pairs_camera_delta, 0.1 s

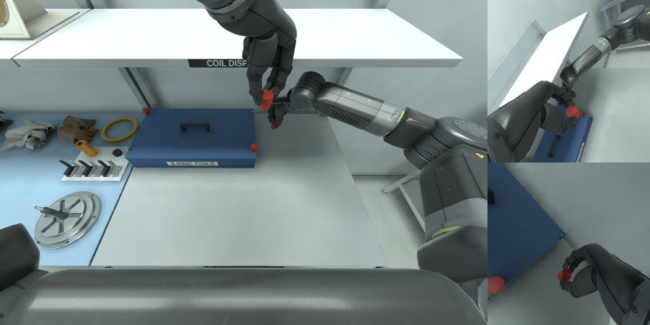R 122 -157 636, 0 55 84, -26 -81 53, 19, tips 16 30 124, 24 64 125, 7 64 125, -10 42 56, -22 42 51. L 37 -118 277, 0 55 84, -66 63 -41, 19, tips 15 -30 124, 24 -64 126, 6 -64 125, -10 -42 56, -22 -42 51. Base. Head 0 54. Camera 575, 0 -55 -83

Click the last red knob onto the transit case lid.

R: position x=-7 y=-8 z=+6 rotation rx=+0.1 ry=-0.1 rz=+0.1 grip=-15 thumb thumb_x=+0 thumb_y=+7 thumb_z=-2 index index_x=+0 index_y=-4 index_z=-1 middle middle_x=+0 middle_y=-3 middle_z=-1 ring ring_x=+0 ring_y=+0 ring_z=+0 little little_x=+1 little_y=-1 little_z=+1 | L: position x=-13 y=+35 z=+45 rotation rx=-0.1 ry=-1.1 rz=-1.7 grip=-15 thumb thumb_x=+0 thumb_y=-10 thumb_z=-3 index index_x=-1 index_y=+5 index_z=-1 middle middle_x=+0 middle_y=+5 middle_z=-2 ring ring_x=+0 ring_y=+0 ring_z=+0 little little_x=+1 little_y=+1 little_z=+1 | base forward=+0 left=+0 turn_left=+0.0 | head pan=-0.1 tilt=+0.0
